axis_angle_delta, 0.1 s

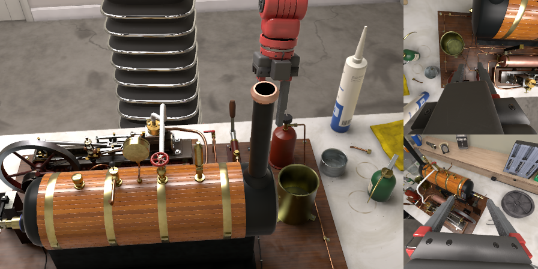R 749 -205 1315, 60 50 -62, 54 -83 -16, 80. L 692 371 1125, 34 -5 -94, 20 -97 13, 33. Camera 1370 287 1782, -69 -5 -72, -5 100 -3

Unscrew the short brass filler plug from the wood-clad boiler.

right position: 0.0 0.0 0.0; rotation: 0.99 -0.07 -0.12 0.1
left position: 1.2 -6.0 2.9; rotation: -0.31 -0.17 -0.94 7.8
